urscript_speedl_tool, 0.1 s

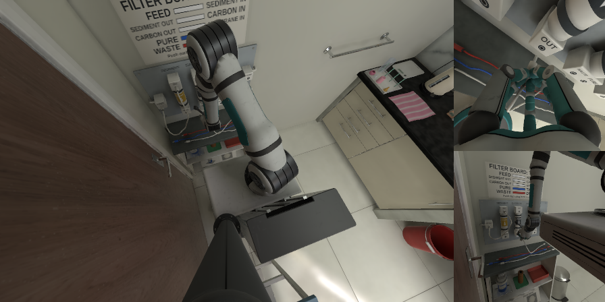R -123 829 566, -22 71 67, 97 22 8, 7, tips 0 -11 145, 10 -3 145, 6 8 145, -6 11 146, -13 -6 145. Base. Camera 1013, 0 93 36, 100 0 0

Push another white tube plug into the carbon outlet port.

speedl(in_tool([0.045, -0.022, 0.030, -0.11, -0.05, -0.01]), a=5)
rq_move(255)
set_thumb([0.000, 0.000, 0.000])
set_index([0.000, 0.000, 0.000])
set_middle([0.000, 0.000, 0.000])
set_ring([0.000, 0.000, 0.000])
set_little([0.000, 0.000, 0.000])
set_base([0.000, 0.000, 0.00])
